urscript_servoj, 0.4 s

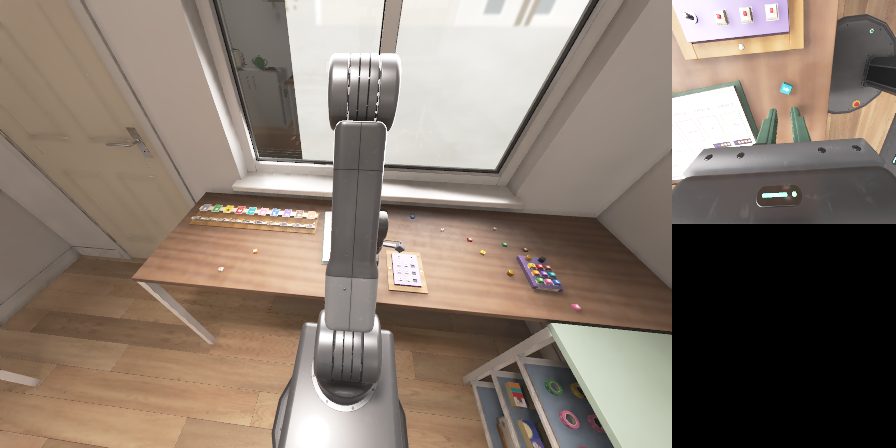R joints -1 38 120 -1 22 92, 377 -59 66, 0 0 -100, -100 1 0, 19. Torso joints 434. Base. Camera -87 8 739, 71 7 -70, 10 -100 0
servoj([-0.0209, 0.6686, 2.0903, -0.0099, 0.3869, 1.6093])
rq_move(211)
set_torso([0.434])
set_base([0.000, 0.000, 0.0000])

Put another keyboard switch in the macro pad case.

servoj([-0.3493, 0.6671, 2.0974, 0.0107, 0.3791, 1.9187])
set_base([0.000, 0.000, 0.0001])
